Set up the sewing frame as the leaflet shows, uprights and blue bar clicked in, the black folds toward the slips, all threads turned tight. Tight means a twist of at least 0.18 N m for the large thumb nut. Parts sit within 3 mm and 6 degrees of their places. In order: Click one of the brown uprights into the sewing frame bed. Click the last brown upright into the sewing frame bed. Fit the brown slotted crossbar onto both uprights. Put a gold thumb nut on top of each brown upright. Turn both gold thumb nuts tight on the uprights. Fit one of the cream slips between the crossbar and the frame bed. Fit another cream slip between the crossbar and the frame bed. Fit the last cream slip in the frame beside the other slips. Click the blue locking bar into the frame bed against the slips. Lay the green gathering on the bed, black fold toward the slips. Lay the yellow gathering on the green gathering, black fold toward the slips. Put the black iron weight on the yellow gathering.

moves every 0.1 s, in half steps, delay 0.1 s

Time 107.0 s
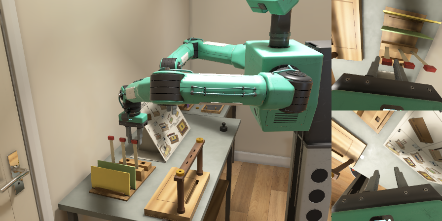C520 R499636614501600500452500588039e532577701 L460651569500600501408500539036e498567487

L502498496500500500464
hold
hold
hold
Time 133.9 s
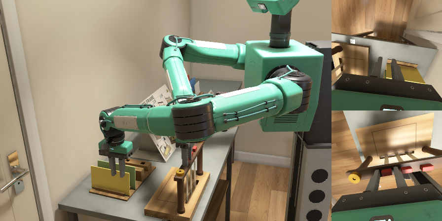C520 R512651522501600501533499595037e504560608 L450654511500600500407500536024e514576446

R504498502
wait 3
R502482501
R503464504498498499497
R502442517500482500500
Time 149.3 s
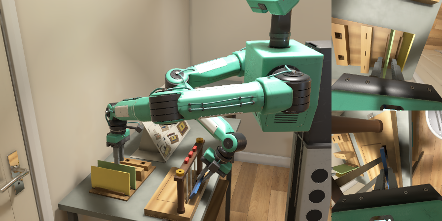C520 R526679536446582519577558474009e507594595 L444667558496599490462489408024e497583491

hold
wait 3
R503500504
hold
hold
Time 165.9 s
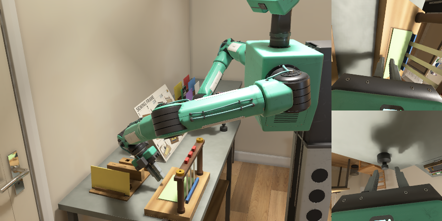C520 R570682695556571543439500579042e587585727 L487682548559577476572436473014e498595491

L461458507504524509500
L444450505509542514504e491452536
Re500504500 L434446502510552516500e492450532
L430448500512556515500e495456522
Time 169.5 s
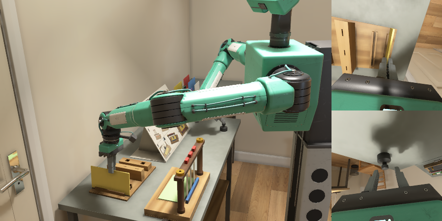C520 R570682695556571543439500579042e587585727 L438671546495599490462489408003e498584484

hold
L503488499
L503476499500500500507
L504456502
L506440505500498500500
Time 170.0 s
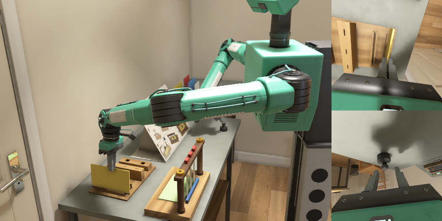C520 R570682695556571543439500579042e587585727 L438668546495599490462489408003e498582483

L509434505497488501500
L515440501493474501507e500460509
L530452499487460503500
L545462501483450502500
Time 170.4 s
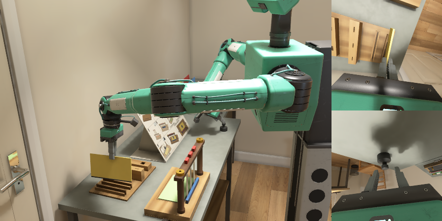C520 R570682695556571543439500579042e587585727 L441653547496599484480483403004e498573484

L555474497482446500500
L561482495483444498500e499484515
L567492496483444498500e498488517
L572496496482442495500e497492519
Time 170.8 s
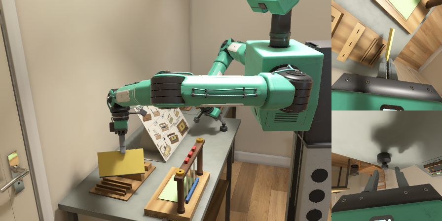C520 R570682695556571543439500579042e587585727 L452650547504596472515472405004e498569485

L574500495481444493500
L579506496480444490500
L581512495484444487500
L583516496485444486500
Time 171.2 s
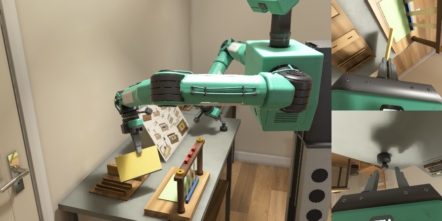C520 R570682695556571543439500579042e587585727 L468651546523591464550458424004e498569488

L584520494486446484500e499522493
L583526496486448484500
L581530496489448483500
L574534495491454482500
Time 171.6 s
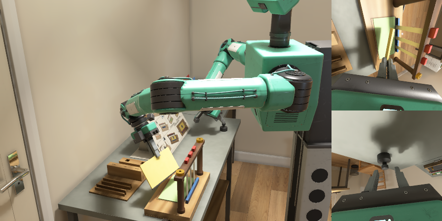C520 R570682695556571543439500579042e587585727 L486656545546583469569444454004e498573485

L558536492494464486500
L546534490496476491500
L530526493500488496500
L519520494
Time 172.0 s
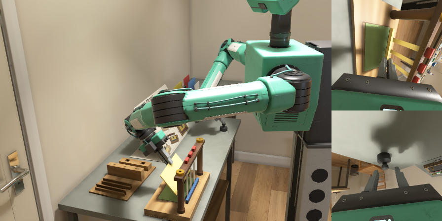C520 R570682695556571543439500579042e587585727 L498664544560577478572436474004e499581479

L509510496500500500500
hold
hold
L507506495499502502500
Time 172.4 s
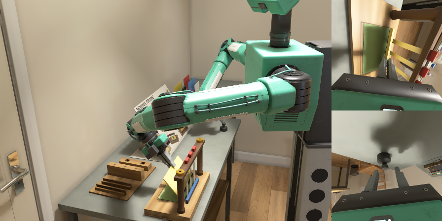C520 R570682695556571543439500579042e587585727 L499666543561576478572436474004e499583478

L513512493498502504500e499500502
Re496500500 L513512493e499500506
L509510496
L498514499
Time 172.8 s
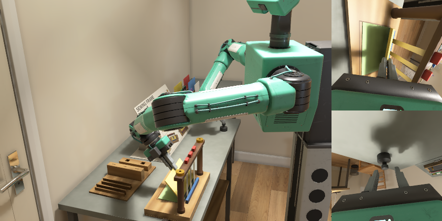C520 R570681695556571543439500579042e588586727 L501668542559577477573436474004e499583477

L488522501498500499500
L481526506500500500507
L479530505501500503507
L482532504501500503507
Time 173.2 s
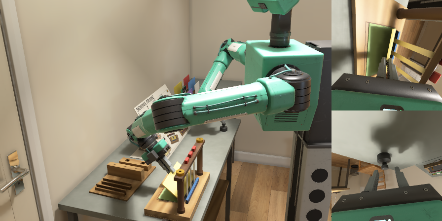C520 R570682695556571543439500579042e587585727 L498673544560576477572435475006e499586480

L485534503501500503507
L487534503501500503507
L490532502499500502507
L493526501499500502507
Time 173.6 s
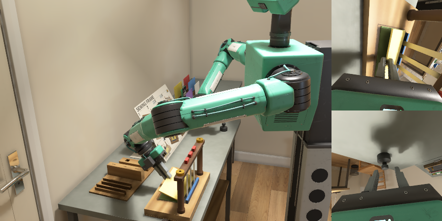C520 R570682695556571543439500579042e587585727 L494680545560576477572435475009e498591484

L496522500501500503507
L500512500501500503507
L501502498501500503507
hold
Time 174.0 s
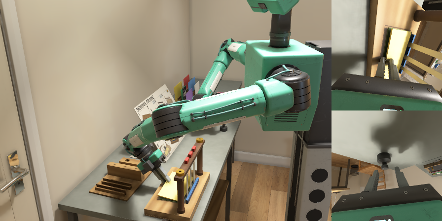C520 R570682695556571543439500579042e587585727 L493684545560577477572436475010e499594486

hold
hold
L502500501500502500500
hold
hold
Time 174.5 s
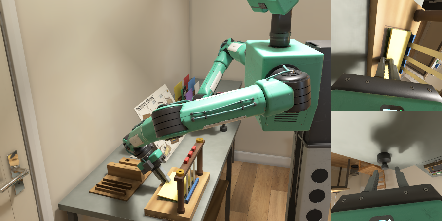C520 R570682695556571543439500579042e587585727 L493684545560577476572436474010e499594486

L501498498
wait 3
L501500498500500500510
L501500498500500500504
L503498499
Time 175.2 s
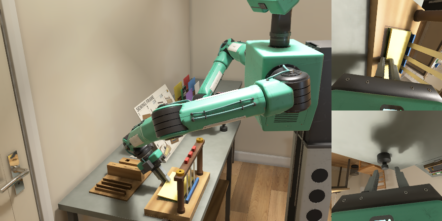C520 R570682695556571543439500579042e587585727 L493684545560577476572436474020e498595487

hold
L496496500
L485496503
L476490508e496494521
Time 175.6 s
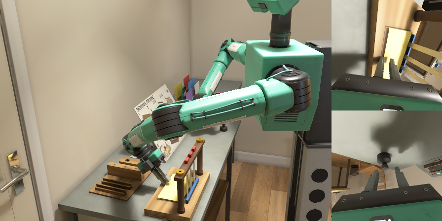C520 R570682695556571543439500579042e587585727 L492684546560577476572436474014e498595487

L473480509
L478478507
L492488503
hold
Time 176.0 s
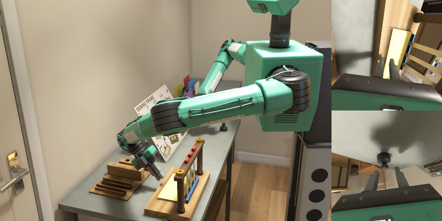C520 R570682695556571543439500579042e588586727 L487681548560577476572436474014e498593491

hold
R512506499
R523516503502502501490
R529524510
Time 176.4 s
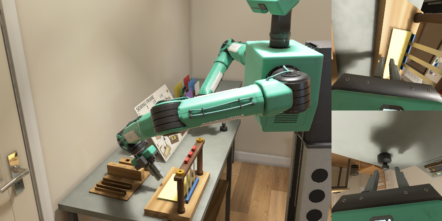C520 R571683695556571543439500579042e588586727 L487681548560577476572436474014e498593491

R527528514
R517518511
R507506504
hold
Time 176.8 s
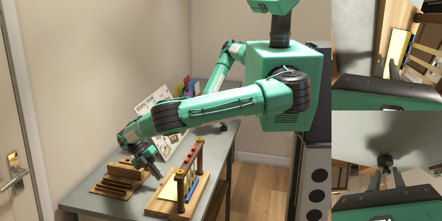C520 R575688698556571543439500579032e589586727 L487681548560577476572436474014e498593491

hold
R501498498500500500468
hold
hold
hold
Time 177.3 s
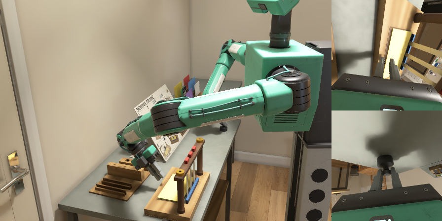C520 R575688698556571543439500579021e589586727 L487681548560577476572436474014e498593491

hold
hold
R502482496500502500500 L493488501501502503500
R501466494500506500500 L484476501502506505500
R490448475500522500500 L478462491507518513500
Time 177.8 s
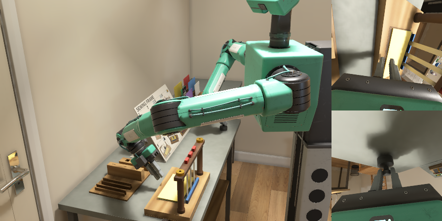C520 R575686697557571542440500580021e590586727 L486679548558577476573437473014e497592491

R477436452501536498500 L476454476511530522500
R460430425501542498500 L476450454515536528500
R451432407501542498500 L481450436520538531500
R444436395500538500500 L487452421525538531500e531436392
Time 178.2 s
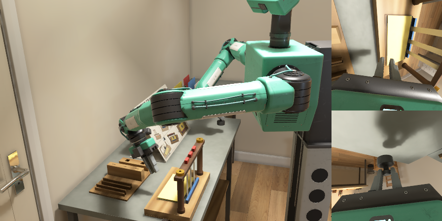C520 R568673686566571526463500593021e590584728 L481670541538588473573453451014e498582484

R442442389500532500500e419512483 L492454410526534529500e543444381
R442450385500528500500e411520477 L498460400526528524500e561460369
R443456383499526497500e403512470 L503466394527524523500e578472365
R440458381500524500500 L506466393524518519500e589484370
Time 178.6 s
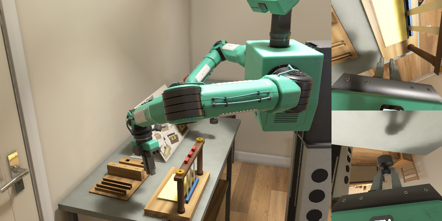C520 R555661662570571510486500599021e574586724 L478661521514598485566480427014e508570457

R441462379500520500500 L508472396520514517500e593496386
R443466379500518500500 L507480412514510512500
R442470376500518500500 L508482428510508507500
R442474376500516500500 L507488452505504503500
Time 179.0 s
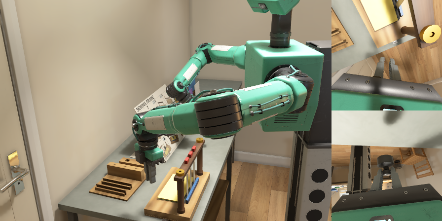C520 R542654636571571500501500600021e551587715 L479655501501600498559498419014e527568431

R443478374498516499500 L505492473504502502500
R445482375498514499500e408504417 L501494489
R447486376500514500500 L502496496
R447488371499512502500
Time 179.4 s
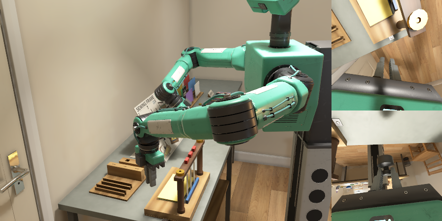C520 R529649609571570492512500599021e531589699 L480654495500600501558500418014e534569425

R450494371499512502500
R451500372500512500500
R452504370499512502500
R454512371499510502500
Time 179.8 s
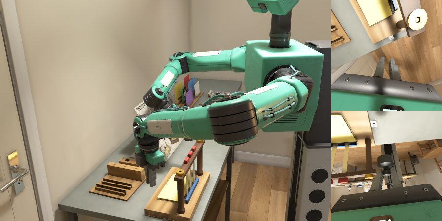C520 R518648581570570486520499598021e514591677 L480654495500600500558500418014e534569425

R454520371499510502500
R456530372499510502500
R459542378499510502500
R467560393499510502500
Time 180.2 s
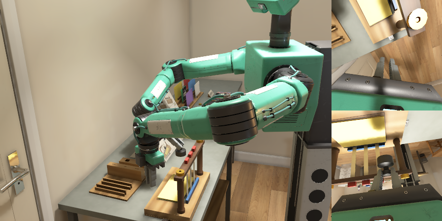C520 R506655550568570481528499596021e504598646 L480654495500600500558500418014e534569425

R475576413499508502500
R484578449499506502500
R494574477499504502500
R498556495
